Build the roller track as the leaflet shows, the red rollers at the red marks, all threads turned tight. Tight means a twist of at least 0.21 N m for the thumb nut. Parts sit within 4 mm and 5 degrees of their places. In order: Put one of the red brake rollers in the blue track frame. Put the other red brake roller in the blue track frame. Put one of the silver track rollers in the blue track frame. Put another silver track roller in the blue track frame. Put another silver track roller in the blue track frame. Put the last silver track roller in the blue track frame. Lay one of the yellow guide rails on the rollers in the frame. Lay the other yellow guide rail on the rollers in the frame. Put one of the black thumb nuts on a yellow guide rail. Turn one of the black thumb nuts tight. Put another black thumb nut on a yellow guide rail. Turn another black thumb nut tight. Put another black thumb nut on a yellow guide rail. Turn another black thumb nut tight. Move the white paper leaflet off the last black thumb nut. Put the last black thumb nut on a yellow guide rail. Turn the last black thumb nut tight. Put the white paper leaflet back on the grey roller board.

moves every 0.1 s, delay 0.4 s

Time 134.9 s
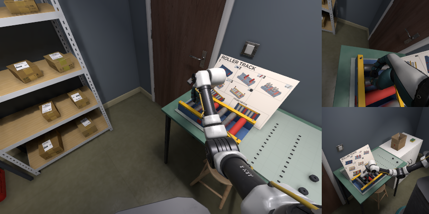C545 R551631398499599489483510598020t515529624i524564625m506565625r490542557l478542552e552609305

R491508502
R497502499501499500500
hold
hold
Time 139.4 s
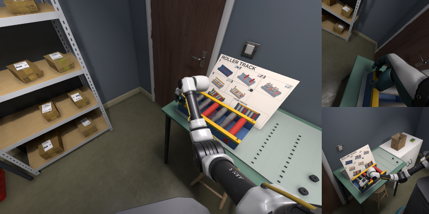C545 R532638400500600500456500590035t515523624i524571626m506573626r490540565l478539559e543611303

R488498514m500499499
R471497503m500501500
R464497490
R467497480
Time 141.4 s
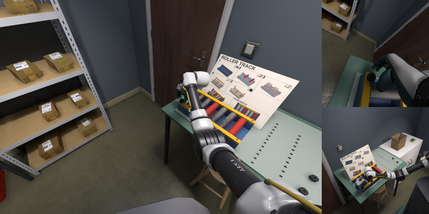C545 R533639407501600500456501590039t509517625i524570625m506571626r490541566l478539559e542604309

R533498507t499499500
R535499517m499496499
R525500521m499491498
R509499520i498493499
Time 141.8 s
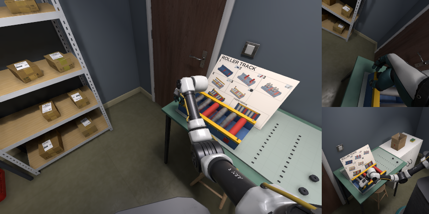C545 R532639400501600500456500590033t516524624i524571625m506571626r490541566l478539559e542611303

R488497513i499497500m500499500
R472497503i500499500m500501500
R465498491m500501500
R467498481
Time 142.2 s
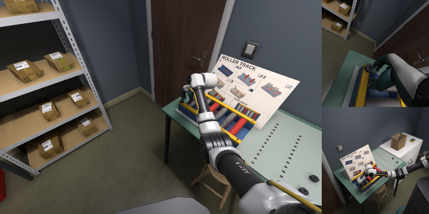C545 R543639407500600500456500590034t515523624i524572625m506571626r490541566l478539559e549606307

R475498475t507505500
R491498476t507507500
R511499484t502502500
R527499495
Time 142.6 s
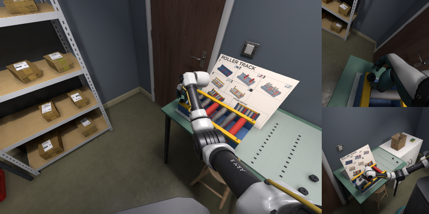C545 R535639408501600500456501590037t509518624i524570625m506571625r490541566l478539559e542604309

R534498507t499500500
R535499517m499496499
R525500521m499491498
R509499520
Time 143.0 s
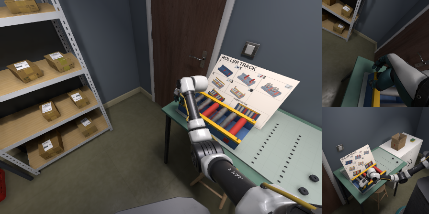C545 R531639400501600500456500590032t516523624i524570625m506571625r490541566l478539559e542611303

R488497513m500499500
R472497503m500501500
R465498490
R467498481
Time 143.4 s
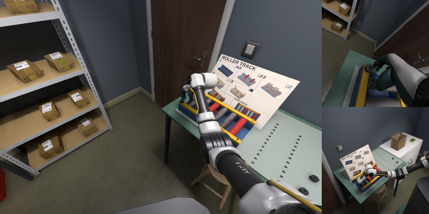C545 R543639407500600500456500590033t515523624i524571625m506570625r490541566l478539559e549606307

R475498475
R491498476t506507500
R511499484t501502500
R527499495
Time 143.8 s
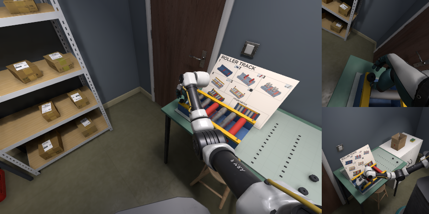C545 R533639407501600500456501590039t509517624i524571625m506571625r490541566l478539559e542604309

R533498507t499499500
R534499517
R525500521m498491499
R510499520
